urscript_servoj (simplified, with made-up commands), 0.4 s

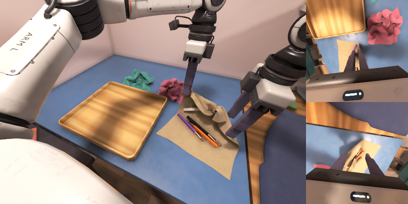R joints 112 19 -101 86 114 -82 -33, 472 -30 93, -1 12 -99, -99 -12 0, 69. L joints 115 21 -108 68 120 -96 -39, 517 135 123, -13 -1 -99, 98 12 -14, 13. Torso joints 201. Base. Head 32 42. Camera 141 44 397, 63 39 -67, 53 -85 0
right: servoj([1.9472, 0.3342, -1.7601, 1.4999, 1.9942, -1.4345, -0.5735])
right: rq_move(117)
left: servoj([2.0027, 0.3609, -1.8790, 1.1818, 2.1004, -1.6827, -0.6801])
left: rq_move(229)
set_torso([0.201])
set_base([0.000, 0.000, 0.0000])
set_head([0.5581, 0.7334])

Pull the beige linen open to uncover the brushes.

left: servoj([2.0029, 0.3538, -1.8760, 1.1625, 2.1007, -1.6921, -0.6893])
left: rq_move(236)
set_base([0.000, 0.000, -0.0004])
set_head([0.5609, 0.7332])
